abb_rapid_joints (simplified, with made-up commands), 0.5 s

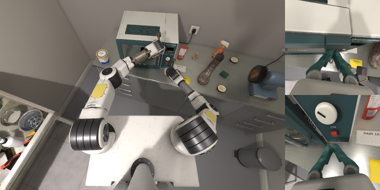R joints 59 132 85 81 -161 30 -142, 626 -195 91, 81 14 -57, 16 -99 -1, 0. L joints 2 105 101 57 45 -57 42, 657 -124 249, 64 -22 -74, -32 -95 0, 0. Torso joints 801. Camera -5 -9 890, 43 1 -90, 1 -100 -1
T_ROB_R: MoveAbsJ [59.2,131.6,84.6,80.9,-161.4,30.2,-142.1], v10, fine, tool0;
T_ROB_R: g_MoveTo 0.0;
T_ROB_L: MoveAbsJ [2.2,104.9,101.0,56.8,44.9,-56.8,42.5], v10, fine, tool0;
T_ROB_L: g_MoveTo 0.0;
Set_torso [800.8];

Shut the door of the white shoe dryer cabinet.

T_ROB_R: MoveAbsJ [54.3,128.7,86.4,75.7,-158.3,28.3,-142.0], v50, fine, tool0;
T_ROB_R: g_MoveTo 0.4;
T_ROB_L: MoveAbsJ [16.1,107.5,97.8,83.8,38.9,-66.2,52.0], v300, fine, tool0;
